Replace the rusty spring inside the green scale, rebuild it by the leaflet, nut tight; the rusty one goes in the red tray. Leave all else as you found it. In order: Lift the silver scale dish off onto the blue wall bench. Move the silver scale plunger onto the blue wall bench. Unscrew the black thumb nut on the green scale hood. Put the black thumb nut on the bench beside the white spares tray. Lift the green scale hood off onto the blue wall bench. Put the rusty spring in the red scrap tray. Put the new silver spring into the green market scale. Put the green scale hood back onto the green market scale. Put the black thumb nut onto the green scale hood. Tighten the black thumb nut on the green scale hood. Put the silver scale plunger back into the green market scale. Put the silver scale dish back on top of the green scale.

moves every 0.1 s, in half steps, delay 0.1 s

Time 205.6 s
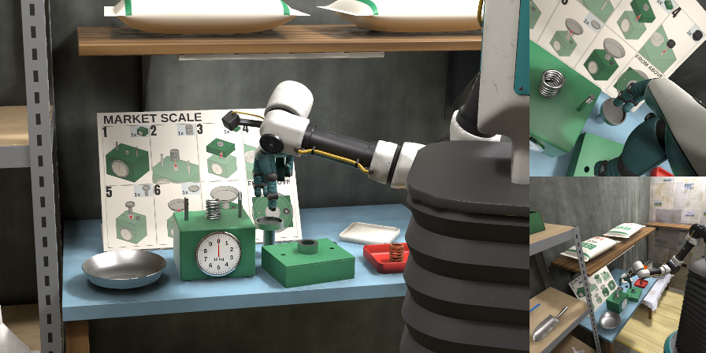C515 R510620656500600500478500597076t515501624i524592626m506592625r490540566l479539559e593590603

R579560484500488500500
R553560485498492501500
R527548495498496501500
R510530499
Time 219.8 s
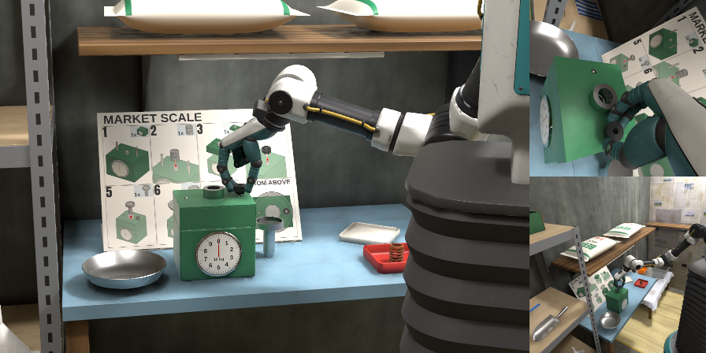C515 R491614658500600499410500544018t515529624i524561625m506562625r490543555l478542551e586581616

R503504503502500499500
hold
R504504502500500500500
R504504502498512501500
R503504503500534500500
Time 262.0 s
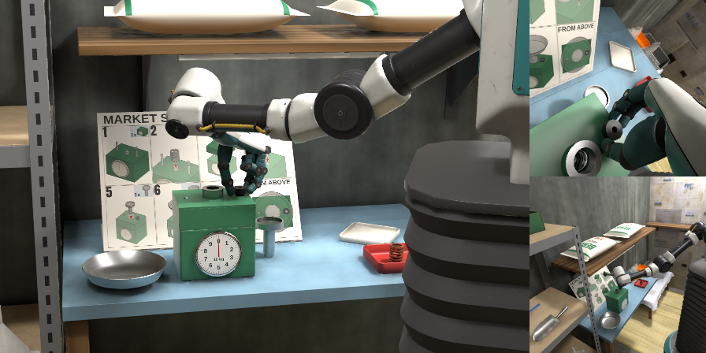C515 R491615658500600499573500568025t516527624i523567625m506566624r490542556l478541551e543567599

R504502502498420501500i500501500
R505502503498406501500t500498500i500501500m500502500r500500503l500500503
R505504503500390500500t500498500r500499504l500499503
R504504505501378502500i500501500r500499508l501498506
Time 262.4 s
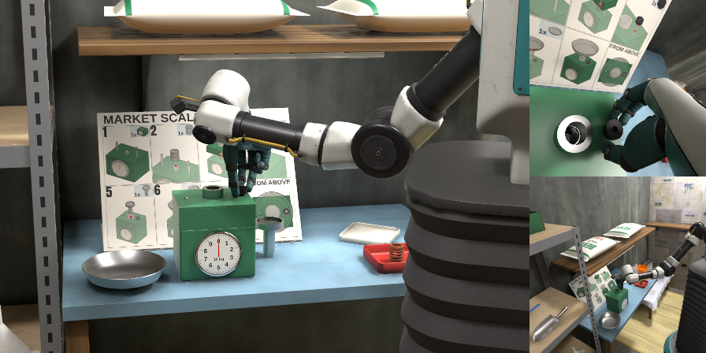C515 R492615658501600499514501599030t516524624i523569625m506569624r490541559l478541553e560582597

R502502506500378503500m500501501l500499503
R502502506498378501500i500501501l500500503
R501502504498378501500r500500502l500500502
R500500503500384503500i500501500
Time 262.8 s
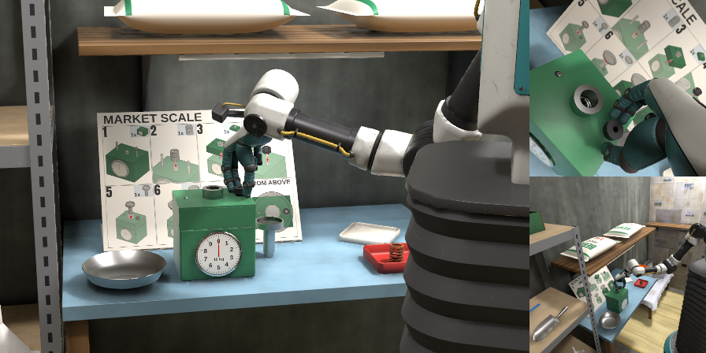C515 R492615659502600500432501573032t515524624i523570626m506570625r490541565l478540557e580585608

R500500503498390504500r500500501
R501500502497420503500l500500501
R501502502497462503500
hold
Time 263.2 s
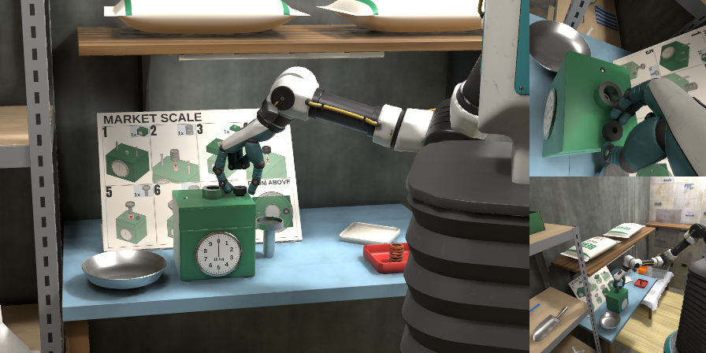C515 R491615659500600501403500525031t515524624i523569625m506570625r490541566l478540559e587579619

hold
Ri502501501m500499500l501499501
Rt500511501i501491501m500489500
R503504500500504500500t500505499i501499500m500497499l501500500
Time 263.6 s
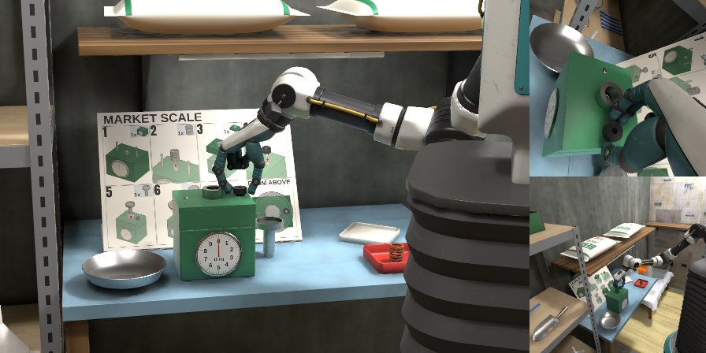C515 R491615659500600500403500525027t515525624i523567626m506568626r490540566l479539560e587579619

Rt501515496i499494498m500492497r500500497l500500498
R503504503500504500500t502523491i499492496m500492495l501500497
R501502504498512501500t503524492i499491497m500490496r500500497l501500497
R501502504498528501500i499491497r500500497l501501497
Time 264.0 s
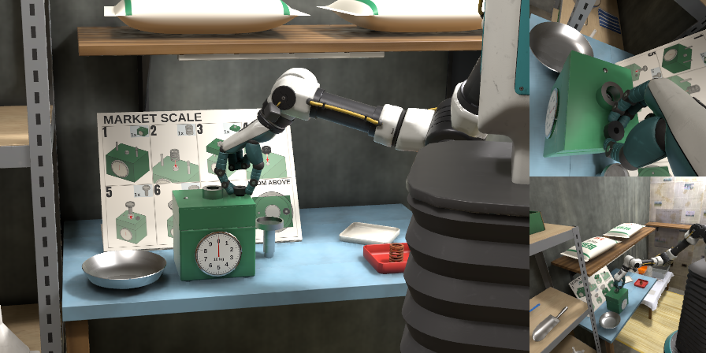C515 R491615658500600500404500529019t515529623i524563624m506564624r490540563l479539557e587580618

R503502503500562500500m500490497r500500497
R503502503502594499500r500500497l500500498
R501502502500614500500r500500497l500500498
R504502502500622500500
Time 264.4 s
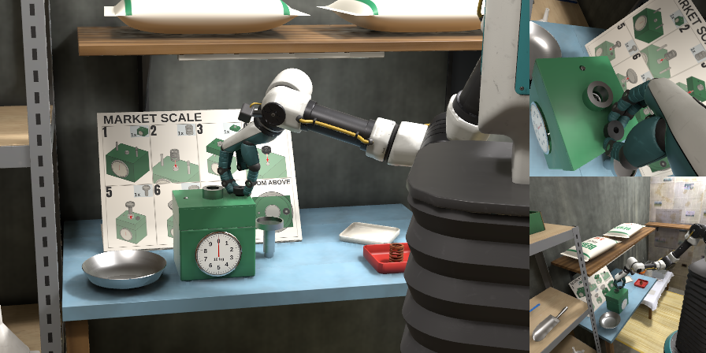C515 R491615658500600499436501577019t515530624i524563624m507564624r490540560l479540554e580586607

R504502502502624499500m499490496r500501497l500501498
R503502500500626497500
R503502500502622499500
R504502499502618499500r499501499l500501499
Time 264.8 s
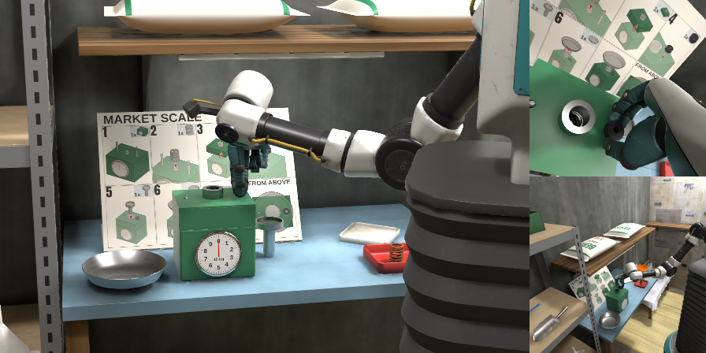C515 R491615658500600499518501598019t516530624i524564624m506564624r490541557l479540552e559581597

R504500499502602499500
R504500499500582497500
R504500499500568497500t501521493r500502499
R504500499500562500500
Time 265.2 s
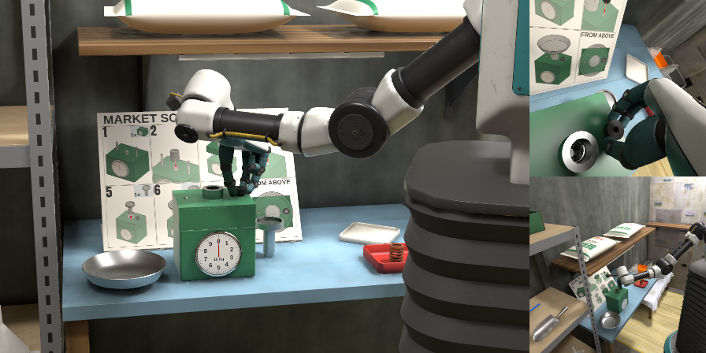C515 R491615658500600499573500568019t516530624i524564624m506564624r490542556l478541551e542567599

R506500498500546500500
hold
hold
Rt501520493
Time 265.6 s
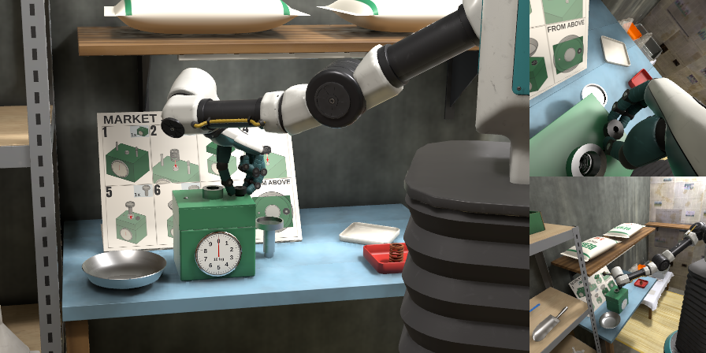C515 R491615658500600499585500552019t516531624i524564624m506564624r490543556l478541551e537559600

Rt500510497i499495499m500495498
R507502499500496500500t500499500i500501500m500501500
R507502499500486500500t500498500i500502500m500502500
R507502499498472501500t500496500i500504500m500504500
R506502500498450501500
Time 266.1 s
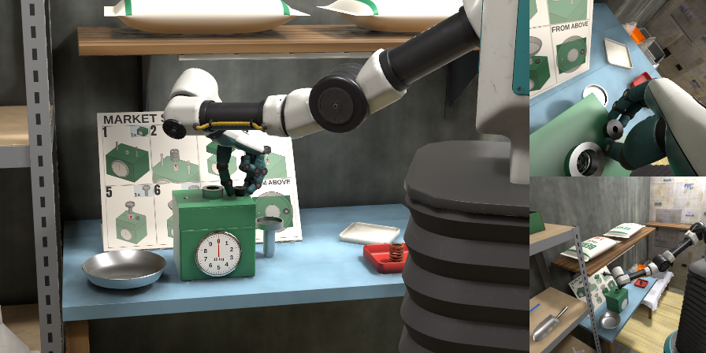C515 R491615658500600499580500561024t517528624i524567625m506566625r490543556l478541551e540564599

R504502502500432500500m500503500
R504502502500418500500t499497500m500502500r500499502l500499502
R504502502498404501500r500498506l500499503
R504502505500392503500i500501501m500501501r500499504
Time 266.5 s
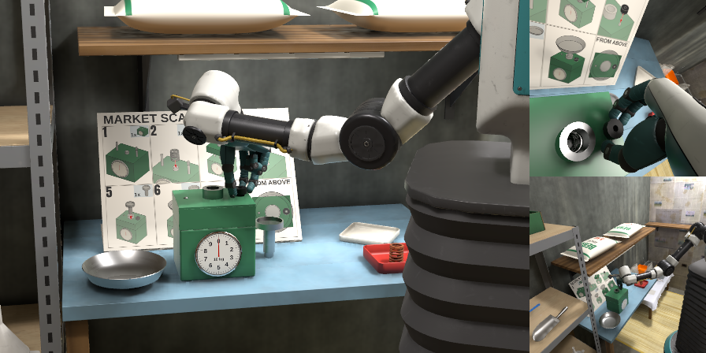C515 R491615658501600499533501594030t516524624i524569625m506569625r490542558l478541553e555579597

R504502505500386503500t499499501r500498506l501499505
R504502505501384502500i500501500m500501500r500499505
R502502506500384500500l501499504
R501502504498394501500r500500502l500500502
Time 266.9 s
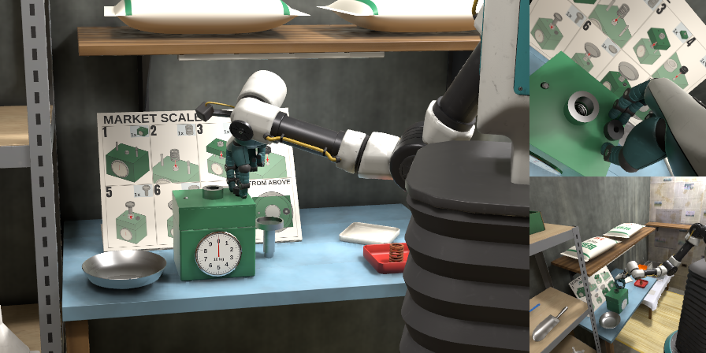C515 R491615658501600500453501588032t515523625i524570625m506570625r490540565l479539558e575586603

R500502503500436503500r500500501l500500502
R501502502500476503500l500500501
R501502502
hold
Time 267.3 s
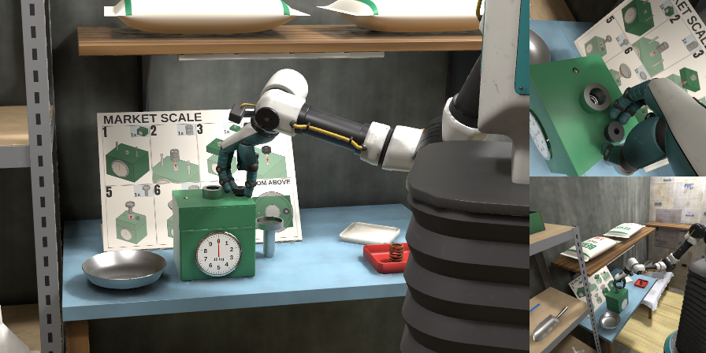C515 R491615658500600500429500570032t515523625i524570625m506571625r490540566l479539560e581585608

Rt500508499i500494500m500494500
R504502505498504501500t500513499i500489500m500489500
Rt500511500i500489500m500489500
R503502503500502500500t500504499i499501500m500501500
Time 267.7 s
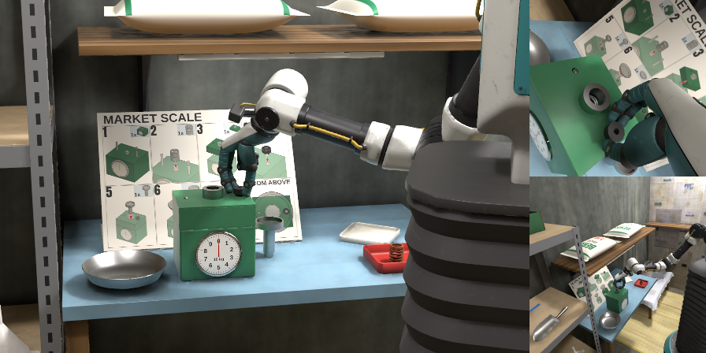C515 R491615658500600500430500572020t515528625i524562626m506564626r490540566l479539560e581585608

R503504503500504500500t502519493i498497497m500496496r500500498l500500498
R504504502500514500500t504533485i498490495m499489493r500500497
R503502503500530500500t504536482i498486494m499485492l501500497
R501500504500558500500t504536483i498483494m499483492r500500497
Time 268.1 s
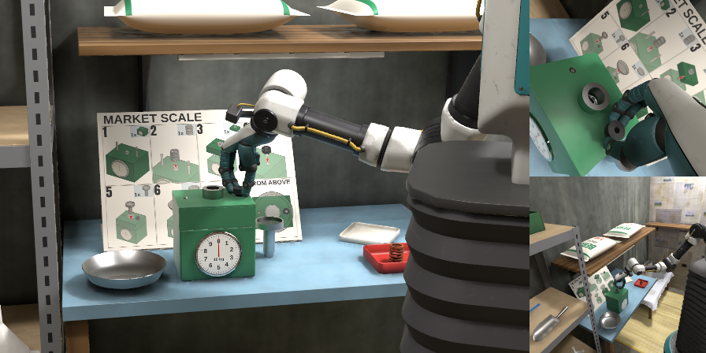C515 R491615658500600500438501579018t516531624i524563624m505564624r490540563l479539557e579586606

R501500504500584500500m500483493r500500497l501501498
R501500504502598499500l501501498
R502500506502600499500r500500497l500500498
R504500505502600499500i497485495l500500498
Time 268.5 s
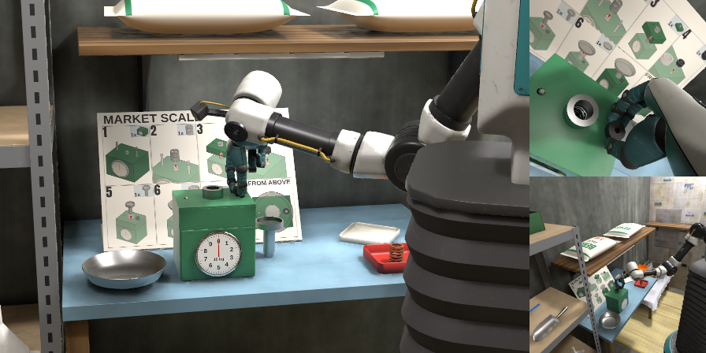C515 R491615658500600499498501600017t512531624i524561624m506564624r490540560l479540555e563584598

R505500503502592499500
R507500502502558499500t509536483r500501498l500501498
hold
Rt513536483i497487495m499481491r500501498l500501498
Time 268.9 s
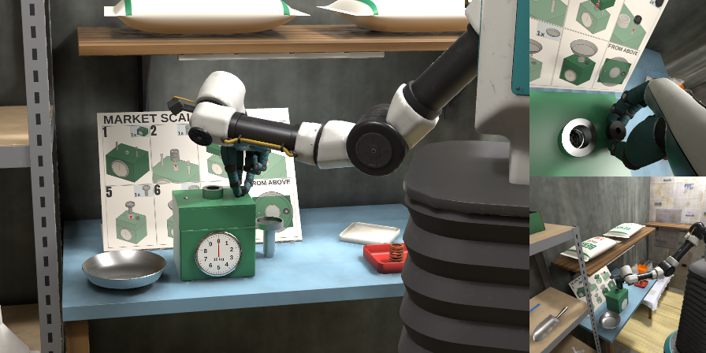C515 R490615659500600500540500592016t509531623i525560624m506565625r490541558l479541552e553577597

hold
Rt510526490i497491496m499487494
R507500502t502508498i499497499m500496499l500500501
R507498502t499499500i500501500m500501500r500500501
Rt499497500i500503500m500503500
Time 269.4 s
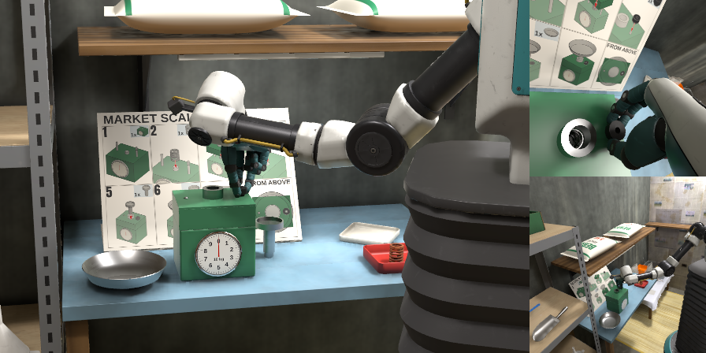C515 R491615659500600500540500592018t509530623i525561624m506566625r490541557l478541552e553577597

Rt500494500i500505500m500505500
Rt503481500i501519500m500518500r500499504l500500502
R501498502t505470500i499533500m500527500l501497503
R501482502t504468500i499534500m500531500l501498504
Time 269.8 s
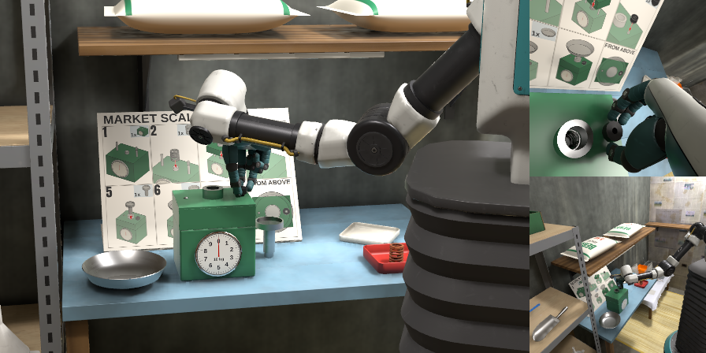C515 R492615659501600500540500592043t511518624i526574625m507578625r491541560l478541553e553577597

R504466505500496500500t503479500i498521500m500519500r500500502l500500502
R515458514500480500500r500500502l500500502
R525462526498462501500m500502500l500500502
R539476538498444501500r500500502l501499503
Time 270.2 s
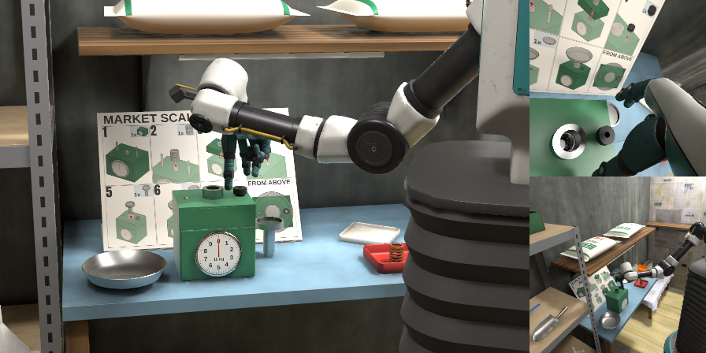C515 R492607660501600500531500595096t514491624i524603625m507602625r491540563l479539557e557579600

R545494548498432501500r499500502l500500502
R549524550500428500500
R545548548500428500500r500500502l500500501
R536564538498428501500
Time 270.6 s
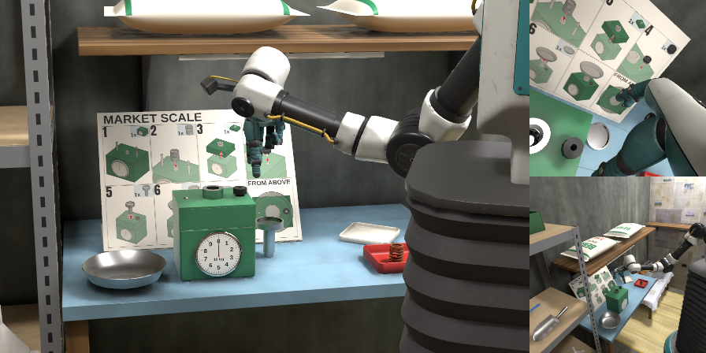C515 R501608670501600500483500598096t515491624i524602625m507602626r490540565l478539559e579583612

R526570527500428503500r500500501
R517574517500428503500
R512570511500434503500
R508560506500450503500
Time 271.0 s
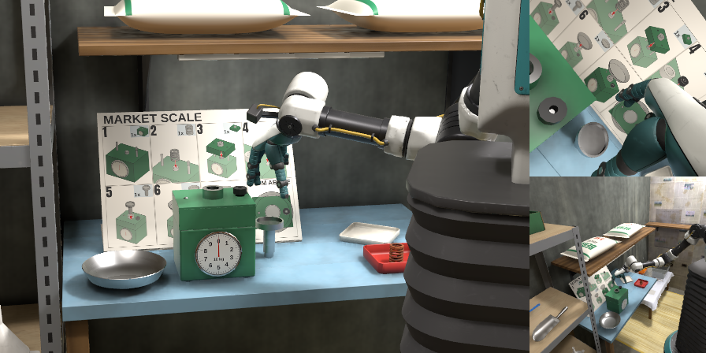C515 R505622675501600500435501576096t515491624i524602625m507602626r490540566l479539560e595580619

R505544503498468501500
R501526502498484501500
hold
hold
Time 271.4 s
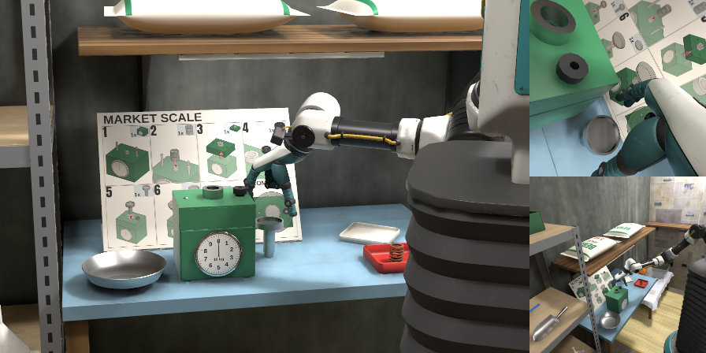C515 R506629675500600500421500561096t515491624i524602625m507602626r490540566l479539560e596580620

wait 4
R503504500
hold
hold
R503504500t500501500i500499500
R503518500t500513501i500488500m500489500
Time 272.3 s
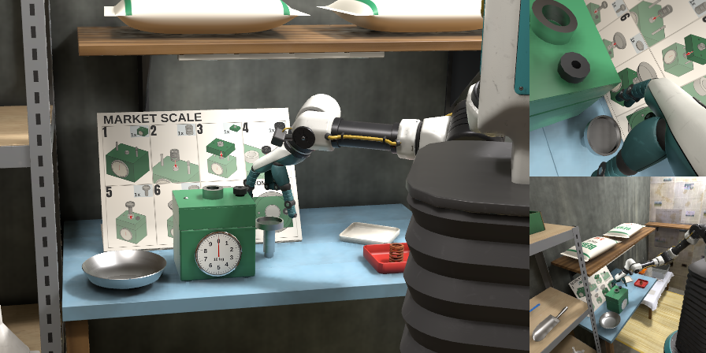C515 R506629675500600500421500562096t515491624i524602625m507602626r490540566l479539560e596580620

R503534500i500488500
R503538500t500512500i500490500m500489500
R501532502500498500500t500509500i500489500m500489500
R501522502t500509500i500489500m500488500
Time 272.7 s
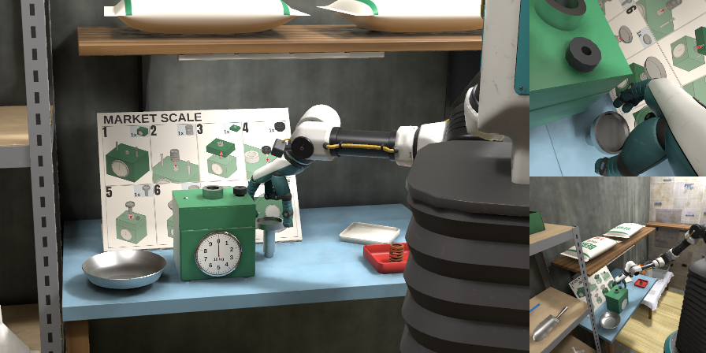C515 R506636675500600500421500561067t515506625i524587626m506589626r490540566l479539560e594582617

Rt500510500i500490500m500488500
R504506502t500509500i500496500m500495500
Rt500498500i500499500m500499500
Rt501506499i500496499m500496498r500500499l500500499
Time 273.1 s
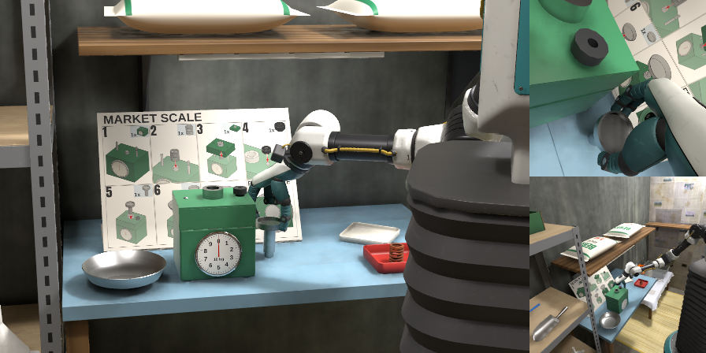C515 R506637674500600500421500561053t515512625i524580626m506581626r490540566l479539560e593582617

Rt501515498i499491499m500491498r500500497l501500497
Rt502523496i499489498m500489497
Rr500500497l501501497
R503498503t501524496i499487498m499486497r500500497l501500497
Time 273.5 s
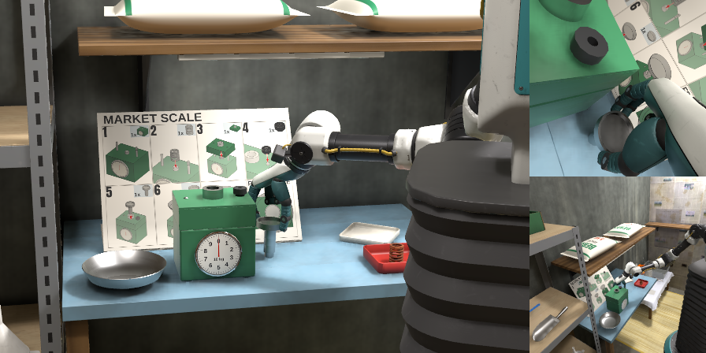C515 R506637675500600500421500561050t515513624i524578625m507579625r490540563l479539557e593582617

R504482502500504500500
R504460502500508500500r500500497l500500498
R509432498500520500500m500487497r500501497l500500498
R512410492500532500500
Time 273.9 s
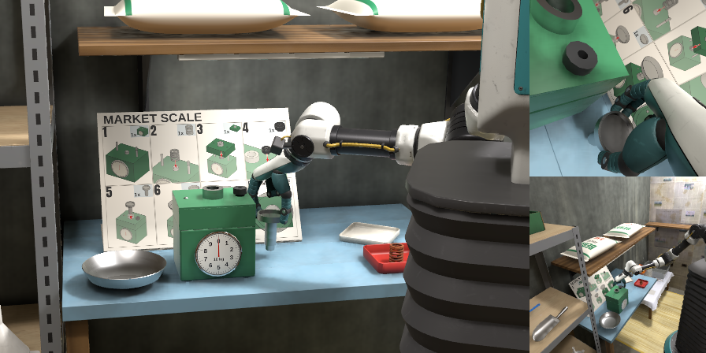C515 R506629674500600500425501566050t515513625i524577625m506579625r490540559l479539554e596581619

R513400481500536500500r500501498l500501498
R512402468500532500500
R504404456500530500500
R498408449500528500500r500501499l500501499
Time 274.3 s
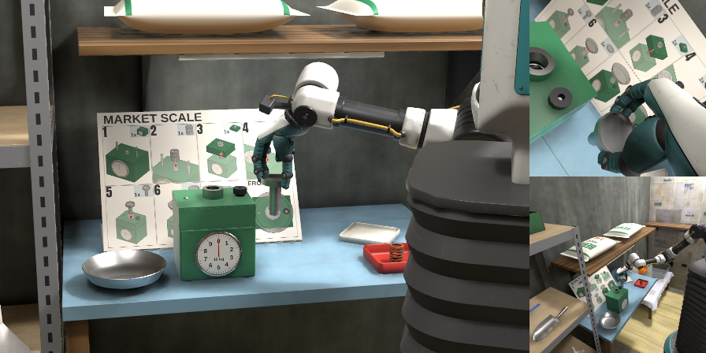C515 R508608668500600500443500582050t515513625i524577625m506579625r490541557l479540552e598579621

R483414444498526501500
R467422447499526498500
R442440458499528498500r499501499l500501499
R421460471499528498500
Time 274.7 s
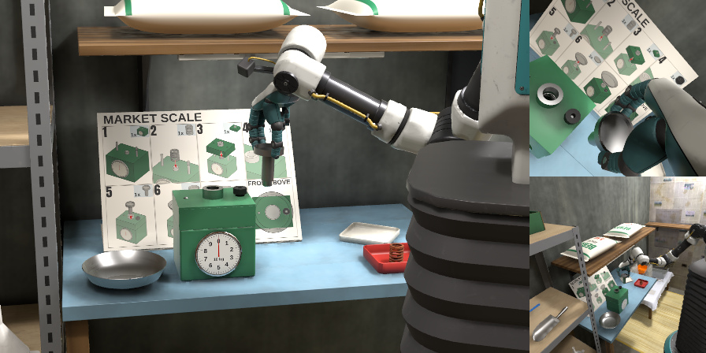C515 R501592657499600500461500592050t515513625i524577625m506579625r490542557l478541551e579583611

R407486485499526498500
R405502495500524500500
R426514503500518500500
R451516505501512502500
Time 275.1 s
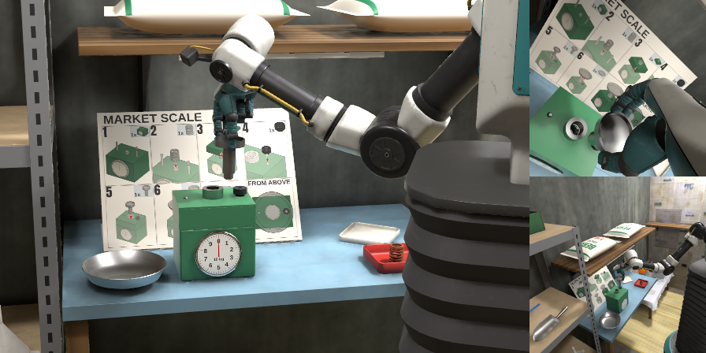C515 R482591655500600499477501597050t515513625i524577625m506579625r490542556l478542551e555578600

R478512506
hold
hold
hold
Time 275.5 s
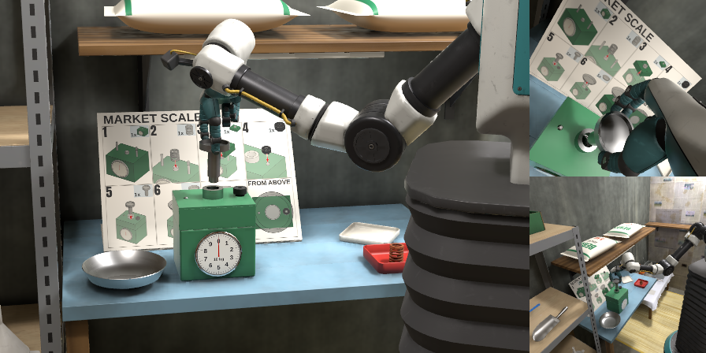C515 R479593655500600500479500598050t515513625i524577625m506579625r490542556l478542551e552576598

R500502494510500499500
R497504484521500497500
R499516477528500499500
R506526479530500503500
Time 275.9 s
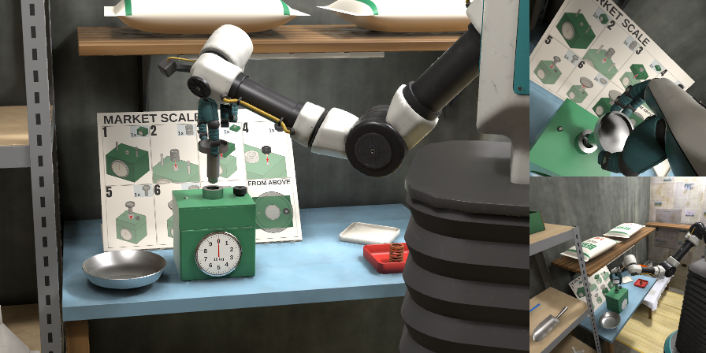C515 R478593653501599513479488597050t515513625i524577625m506579625r490542556l478542551e552579592

R508528491520500504500
R505520503
R502514509
R502512506
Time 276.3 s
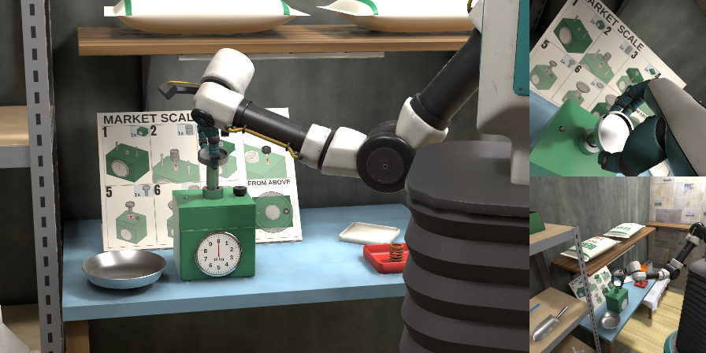C515 R478598652499598521479479596050t515513625i524577625m506579625r490542556l478542551e555582589

R503508500
R505506496
R506508498
R504508505498500501500
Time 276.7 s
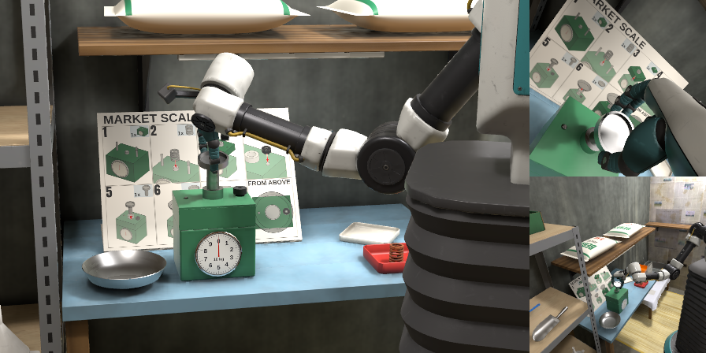C515 R478599652499598521479479596050t515513625i524577625m506579625r490542556l478542551e556583588

R501508513486500499500
R500504521473500494500
R498502525468500494500
R498502525468500494500
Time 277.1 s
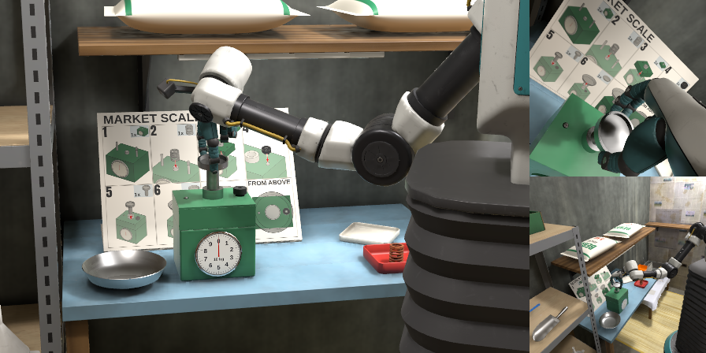C515 R477600655502600506479494598050t515513625i524577625m506579625r490542556l478542551e553578595

R500500516480500496500
hold
hold
R504500502
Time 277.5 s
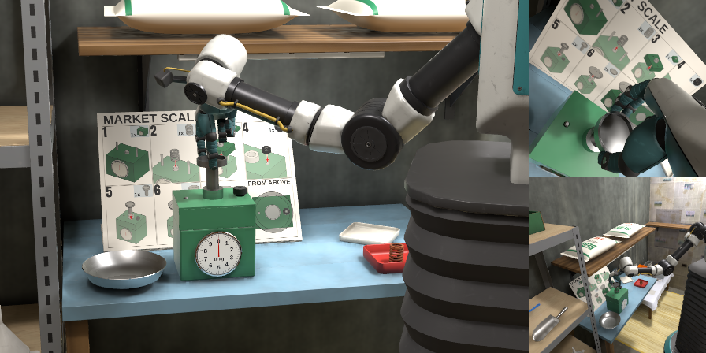C515 R477600656504600498479503598050t515513625i524577625m506578625r490542556l478542551e551575598

hold
hold
R504514502
R504524502
R504526502
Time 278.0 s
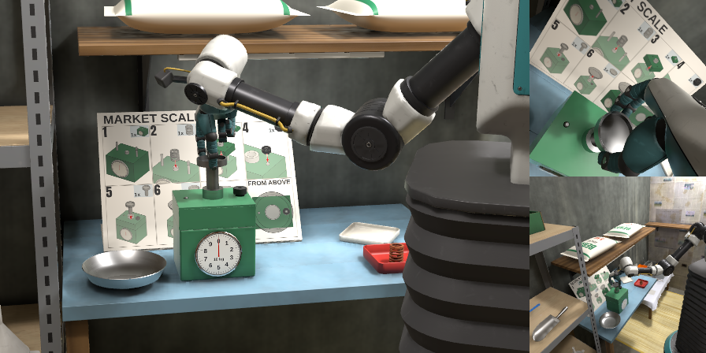C515 R477602656504600498479503598050t515513625i524577625m506578625r490542556l478542551e551576598

R504518502
R504510502
hold
hold
